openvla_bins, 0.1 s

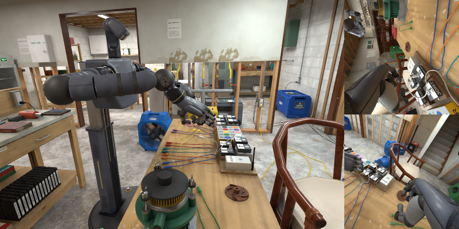R 85 41 733, 5 84 54, 100 -1 -6, 11, tips 17 28 106, 18 66 108, 6 44 74, -10 40 66, -21 39 60. L 225 57 1018, 79 60 16, 6 -32 94, 8, tips 18 -31 106, 18 -64 108, 6 -44 72, -10 -41 64, -22 -40 58. Base. Camera 532, -3 -95 -30

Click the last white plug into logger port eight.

128 128 128 128 128 128 32 128 128 128 128 128 128 128 128 128 128 128 128 128 128 128 123 124 142 132 132 149 21 128 128 128 128 128 128 128 128 128 128 128 128 129 129 129 128 128 128
